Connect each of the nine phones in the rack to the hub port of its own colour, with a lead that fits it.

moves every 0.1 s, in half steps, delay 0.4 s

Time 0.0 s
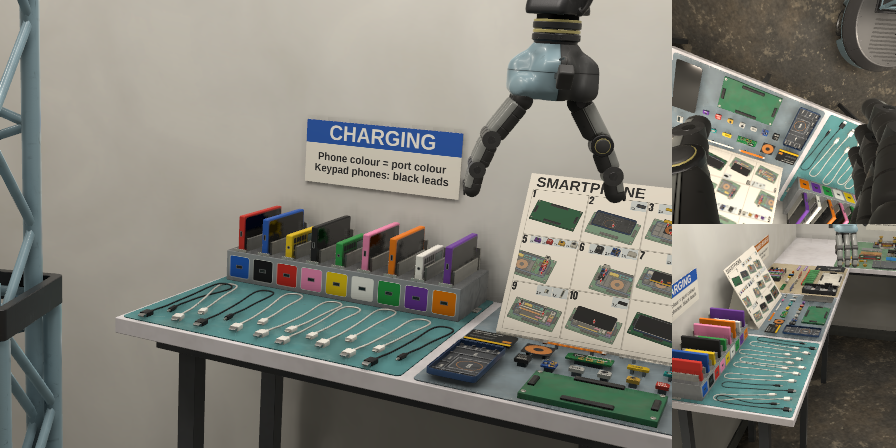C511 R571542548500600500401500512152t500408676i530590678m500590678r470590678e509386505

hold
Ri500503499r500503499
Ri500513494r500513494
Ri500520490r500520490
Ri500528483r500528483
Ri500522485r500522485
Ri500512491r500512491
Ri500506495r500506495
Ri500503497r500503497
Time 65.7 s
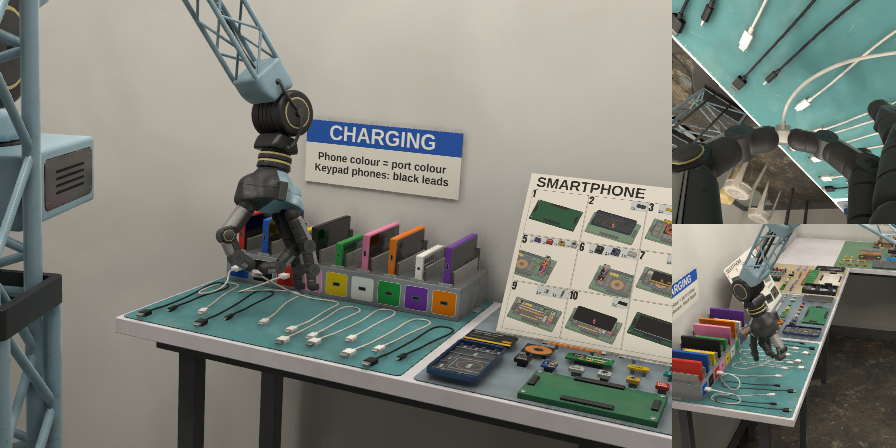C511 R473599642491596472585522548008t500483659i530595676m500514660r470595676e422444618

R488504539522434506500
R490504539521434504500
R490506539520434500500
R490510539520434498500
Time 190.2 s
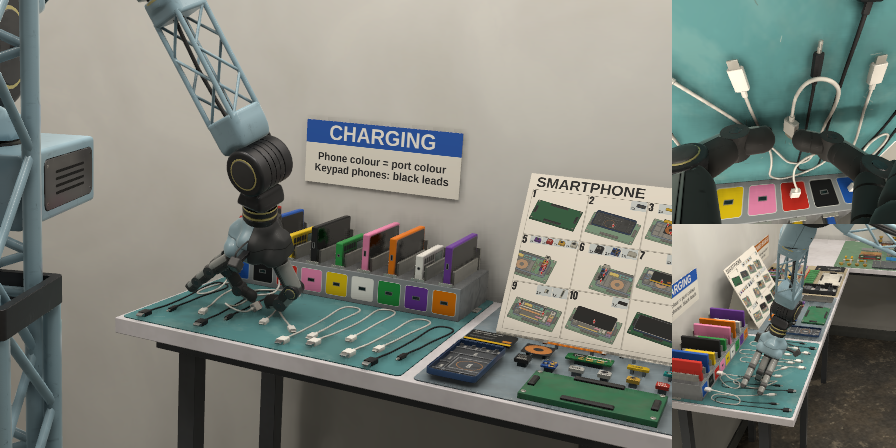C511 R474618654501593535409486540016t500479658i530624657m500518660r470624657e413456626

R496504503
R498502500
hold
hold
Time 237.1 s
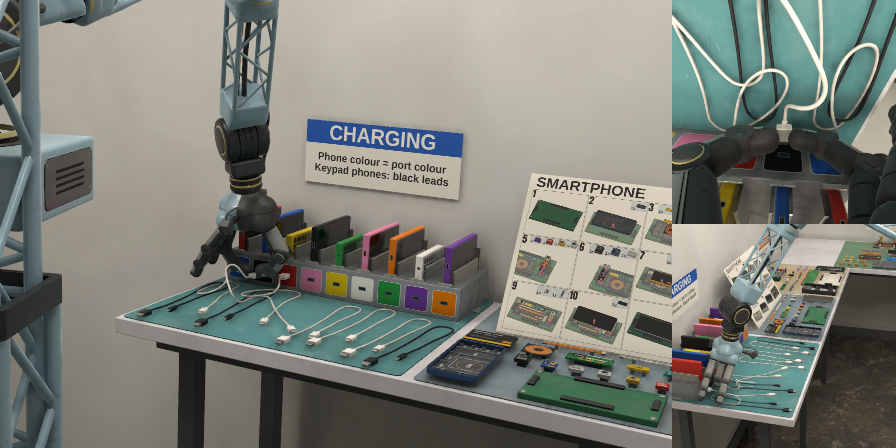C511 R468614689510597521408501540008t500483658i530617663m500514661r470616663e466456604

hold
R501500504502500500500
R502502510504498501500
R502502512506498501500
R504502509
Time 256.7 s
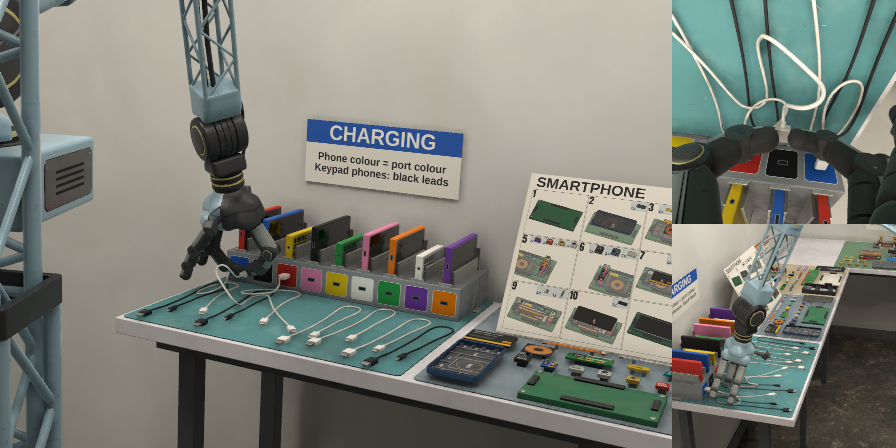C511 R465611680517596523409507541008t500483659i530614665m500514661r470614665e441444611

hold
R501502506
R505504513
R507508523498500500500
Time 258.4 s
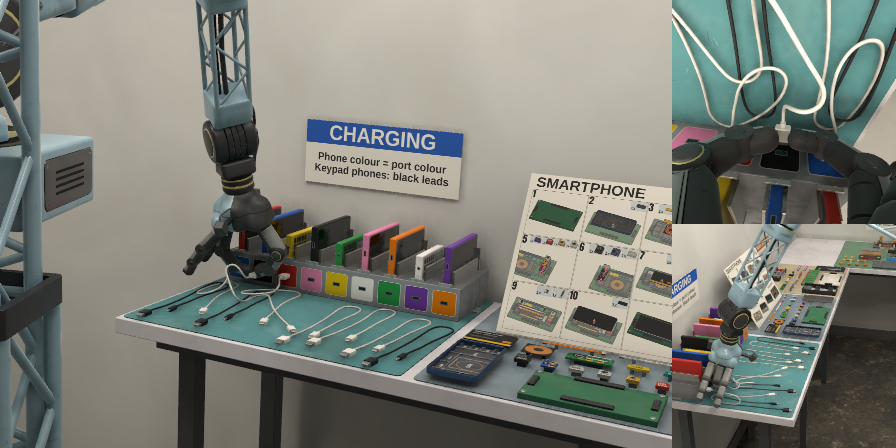C511 R468614690517596521409507540008t500483659i530626655m500514661r470626656e449452612

R504498507500498498500
R503498505
R501500506
R501502504
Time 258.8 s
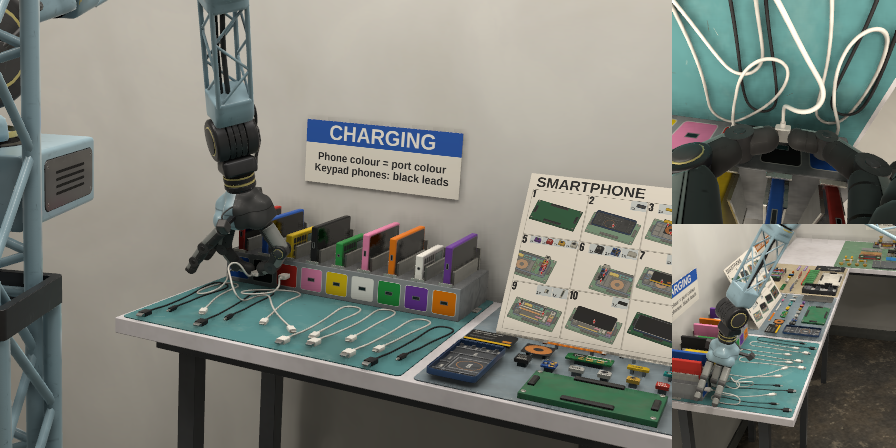C511 R469614692518596520409508540008t500483659i530626655m500514661r470626656e449453612

R503502504
hold
R503500504498500500500
hold
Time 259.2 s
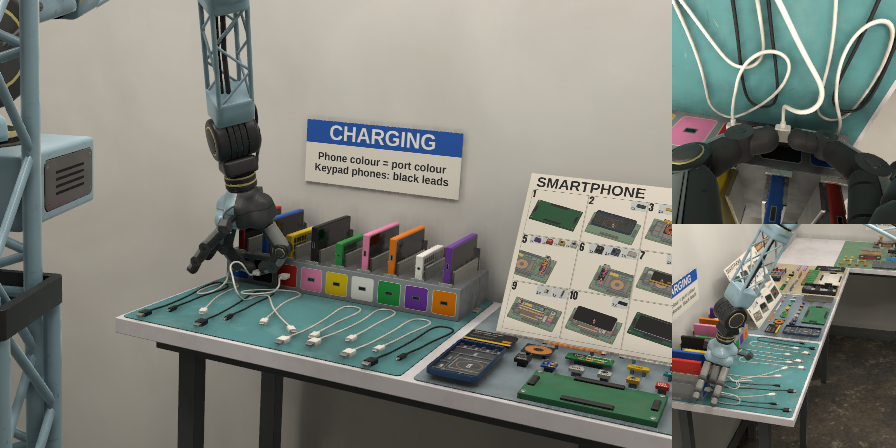C511 R470614693518596520409509540008t500483659i530626655m500514661r470626656e450454613

R503500504
R503500505
hold
R503500504500500502500
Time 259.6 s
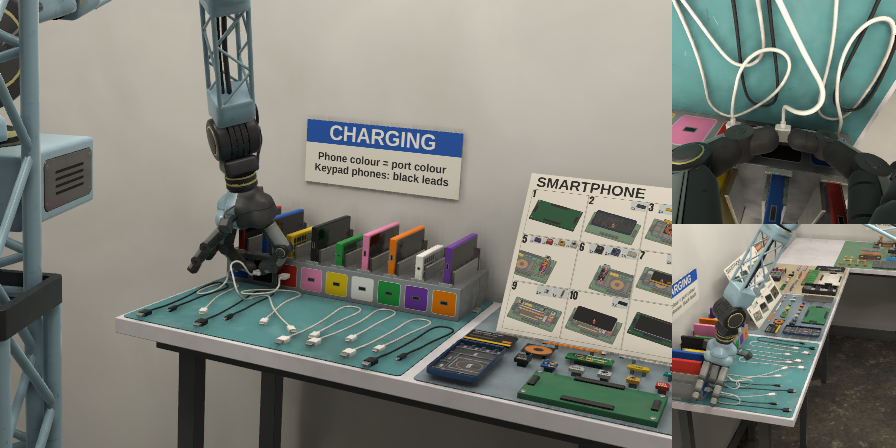C511 R470614693518596520409509540008t500483659i530626655m500514661r470626656e451454612

hold
R503500504500500500500
hold
R501500504498502500500
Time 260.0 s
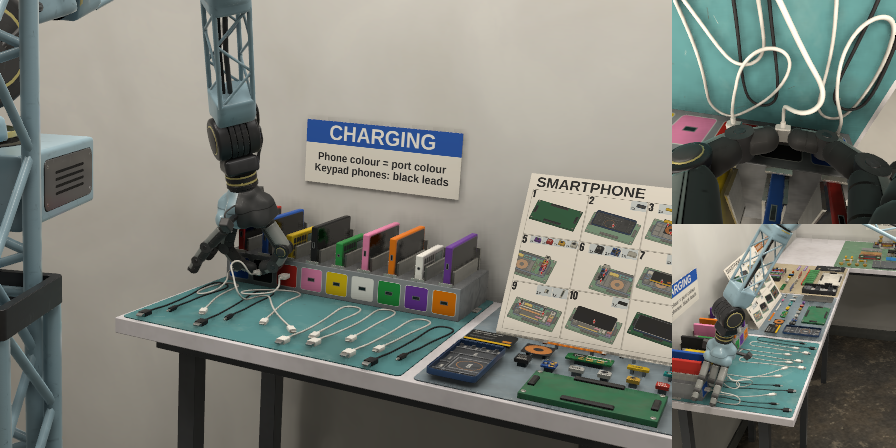C511 R470614694517597520409508540008t500483659i530626655m500514661r470626656e451454612

R501500504496502503500
R501500506496502503500
hold
R503500504502502500500
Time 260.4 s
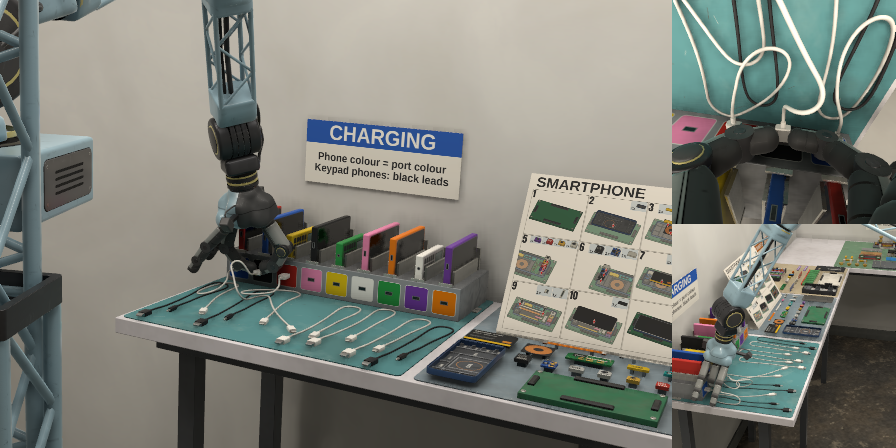C511 R470614694517597519409509540008t500483659i530626655m500514661r470626656e452455612

R503500504504502499500
R503502504506502499500
R503502504506502499500
R503500504504500499500
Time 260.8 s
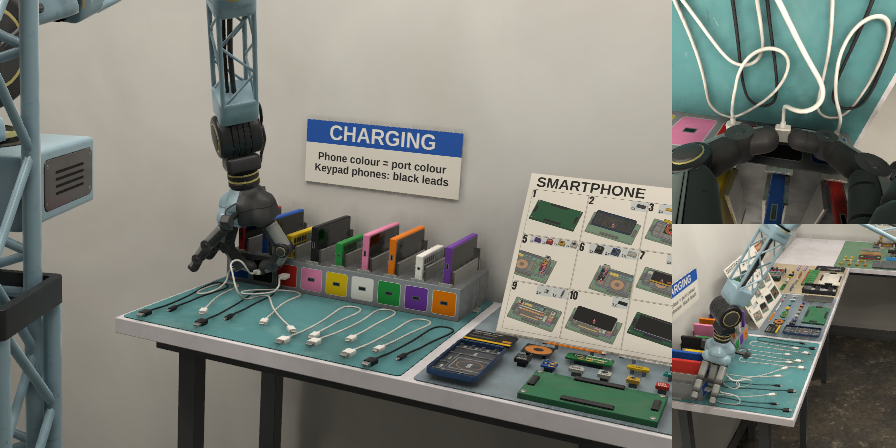C511 R470614694516597517409508541008t500483659i530626655m500514661r470626656e453455612

R503500504504500499500
hold
hold
R503500505
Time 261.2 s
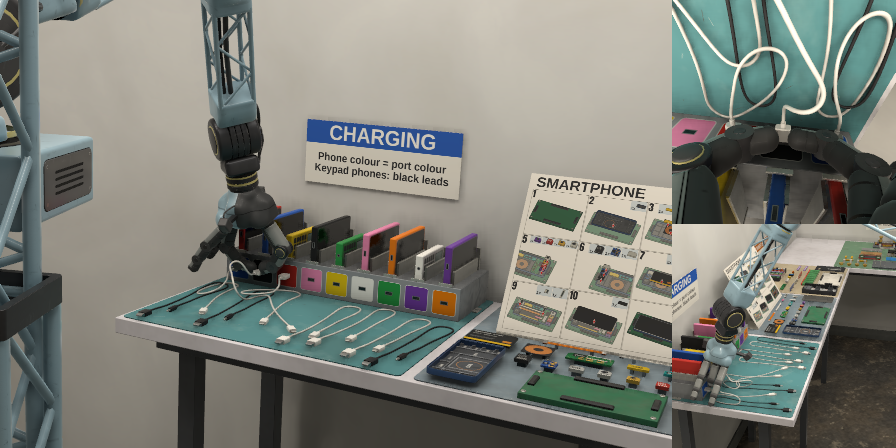C511 R470614694517596521410507542008t500483659i530626655m500514661r470626656e451454612

hold
hold
R503500505498500500500
R501498506
R503498505496498501500
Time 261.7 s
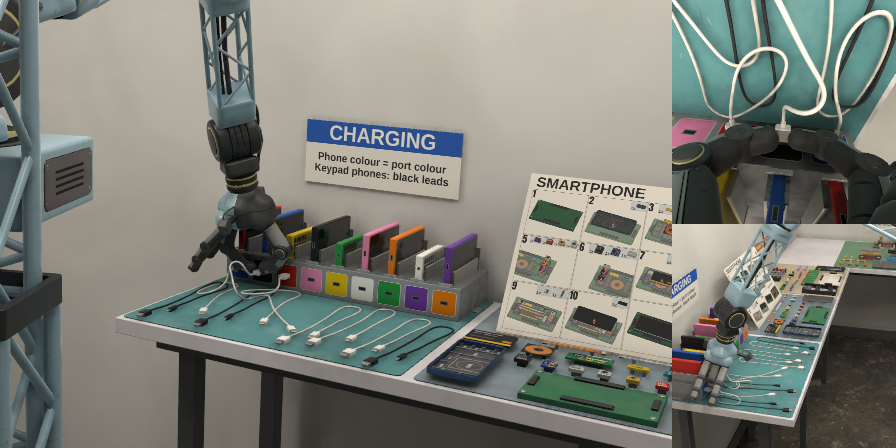C511 R470614694517596522410507542008t500483659i530626655m500514661r470626656e450454613

R503498505496498501500
R503498505500498502500
R505498505505500503500
R505500505507504503500
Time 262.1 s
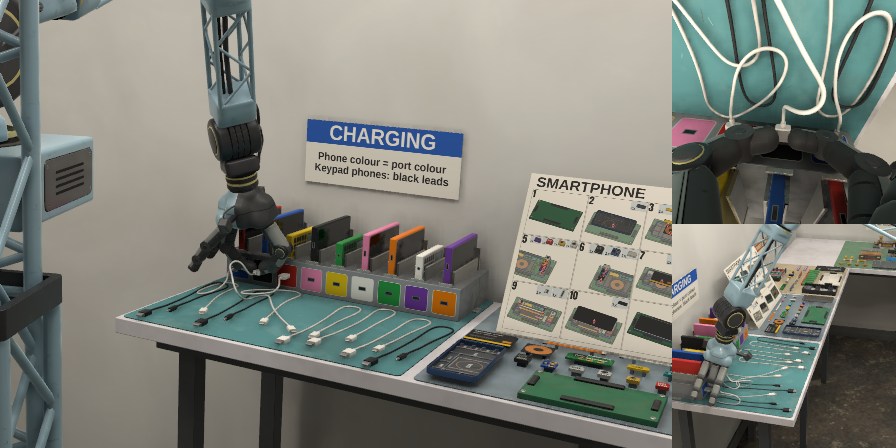C511 R470614694517597520409507542008t500483659i530626655m500514661r470626656e451454612

R503500505506506499500
hold
R501500506501500496500
Re496502503
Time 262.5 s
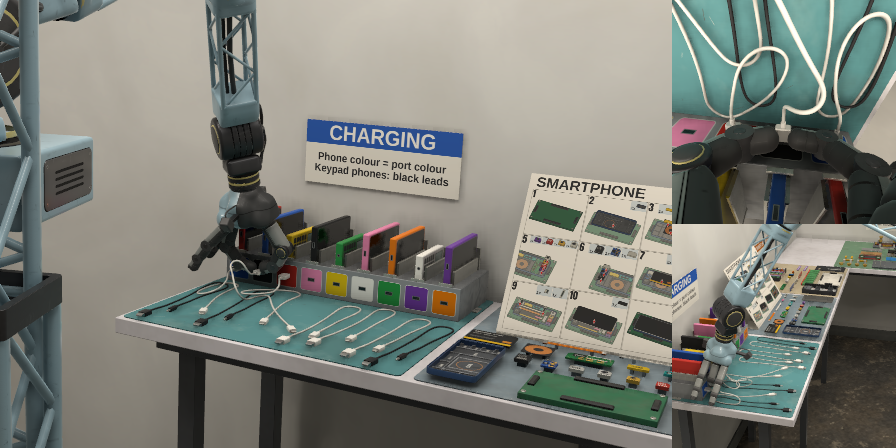C511 R470614694515597521410505542008t500483659i530626655m500514661r470626656e453454611

hold
hold
hold
R504498507498500500500
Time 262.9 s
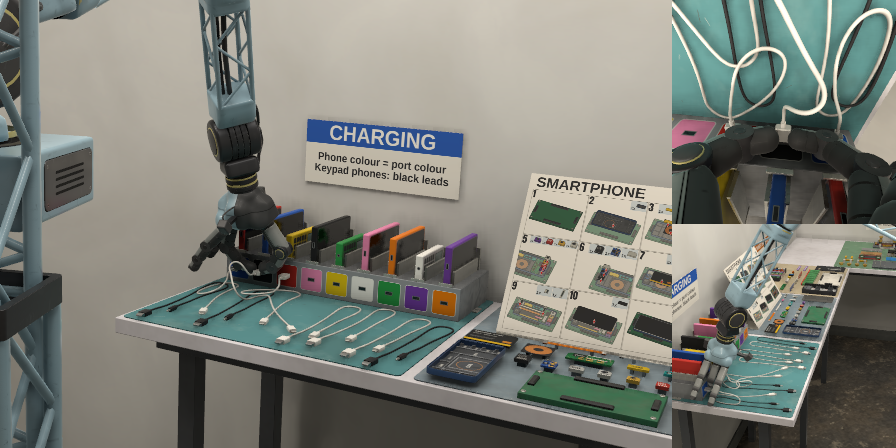C511 R470614694518596522410507543008t500483659i530626655m500514661r470626656e450454613

R504498507496500503500
R504498507496498501500
hold
R503500505500500500500
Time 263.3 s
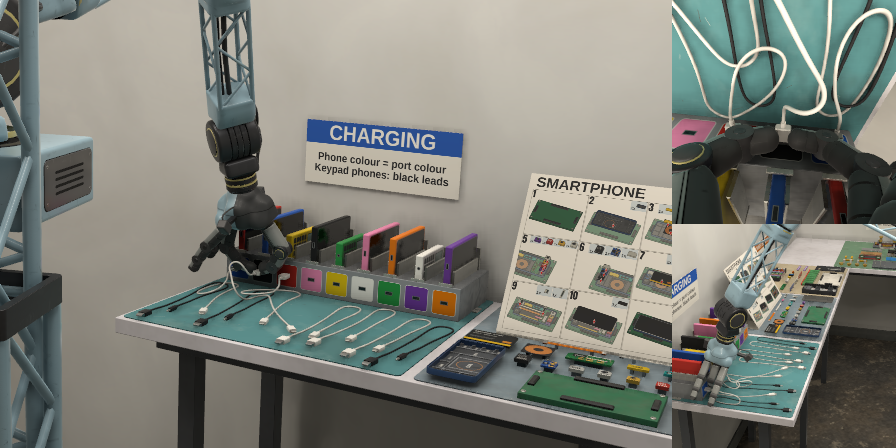C511 R470614694518596521410507543008t500483659i530626655m500514661r470626656e451454612

R503500505504502501500
R503500505506502501500
R503500505506502501500
R503500505504502499500
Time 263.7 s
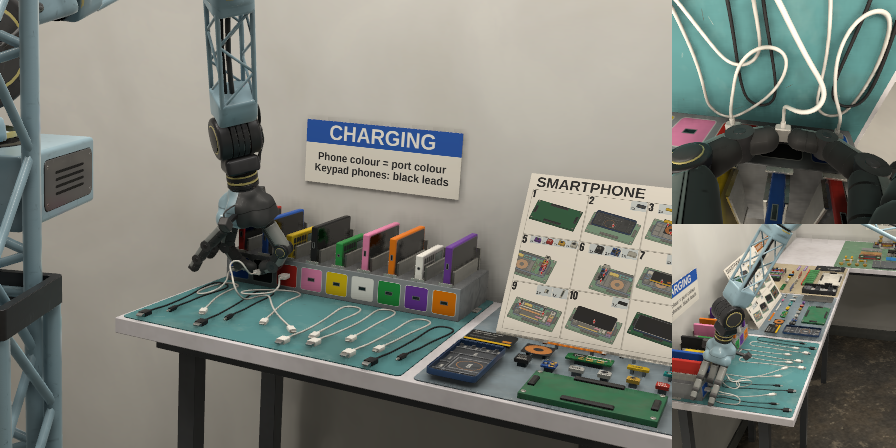C511 R470614694517597520410507543008t500483659i530626655m500514661r470626656e452455612

R503500505500500498500
hold
hold
hold
